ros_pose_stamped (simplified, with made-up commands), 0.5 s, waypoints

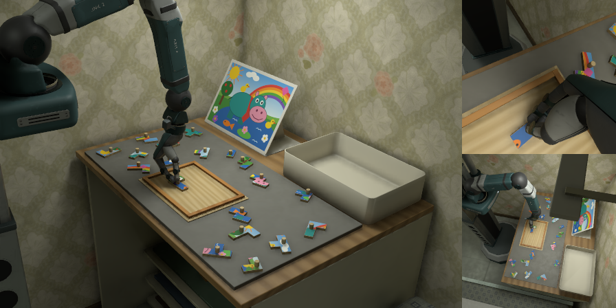R 429 32 46, 12 -57 -82, -47 69 -55, 0, tips 15 38 124, 21 50 125, 4 55 124. Camera -152 -1271 850, 46 77 -45, 86 -50 2
pose: {position: {x: 0.4286, y: 0.0317, z: 0.0460}, orientation: {x: 0.248, y: -0.920, z: 0.303, w: 0.017}}
gripper: {position: 0.0000}
thumb: {thumb_x: 0.0154, thumb_y: 0.0378, thumb_z: 0.1240}
index: {index_x: 0.0207, index_y: 0.0503, index_z: 0.1247}
middle: {middle_x: 0.0041, middle_y: 0.0549, middle_z: 0.1244}

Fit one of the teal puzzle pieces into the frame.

pose: {position: {x: 0.4288, y: 0.0327, z: 0.0530}, orientation: {x: 0.233, y: -0.923, z: 0.305, w: 0.009}}
gripper: {position: 0.0288}
thumb: {thumb_x: 0.0150, thumb_y: 0.0251, thumb_z: 0.1241}
index: {index_x: 0.0212, index_y: 0.0678, index_z: 0.1256}
middle: {middle_x: 0.0043, middle_y: 0.0721, middle_z: 0.1256}
